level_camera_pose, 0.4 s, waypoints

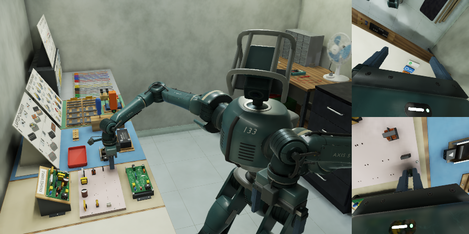R -300 847 1249, -1 100 0, -29 -1 96, 13. L 238 549 575, 0 100 0, 56 0 -83, 110. Base. Camera 865, 0 43 90, 100 0 0
R425712562499600500471499596013 L560637394500600500556500417110 B500500500

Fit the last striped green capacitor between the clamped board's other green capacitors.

R425709562499600500471499596006
